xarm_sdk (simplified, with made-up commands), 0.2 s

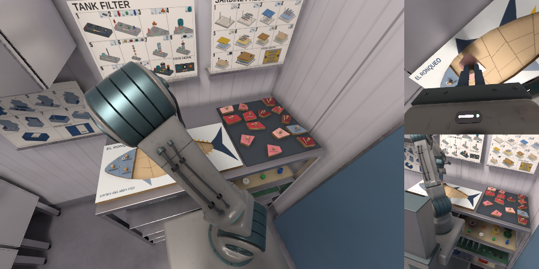R 498 229 92, 0 -1 -100, -54 -84 1, 12. Base. Head -17 49. Camera -2 128 640, 63 -19 -75, -29 -96 0
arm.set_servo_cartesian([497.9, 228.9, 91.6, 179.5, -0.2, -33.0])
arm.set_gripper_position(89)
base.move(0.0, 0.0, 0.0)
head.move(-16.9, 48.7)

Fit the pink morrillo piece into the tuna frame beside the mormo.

arm.set_servo_cartesian([498.0, 263.7, 80.9, 179.8, 0.0, -32.6])
arm.set_gripper_position(3)
